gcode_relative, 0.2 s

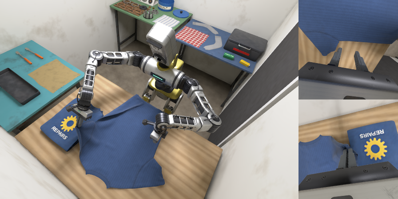R 640 -216 958, 53 -3 -85, 0 -100 3, 4. L 448 217 972, -1 0 -100, -100 1 1, 40. Base. Camera 822 322 1841, -53 -27 -80, -55 83 8

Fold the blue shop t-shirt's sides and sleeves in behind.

T1 G91 G1 X0.1 Y4.2 Z2.4 A0.3 B0.1 C0.0 S3.8
T2 G91 G1 X2.1 Y3.0 Z-1.0 A0.0 B0.0 C0.7 S39.6
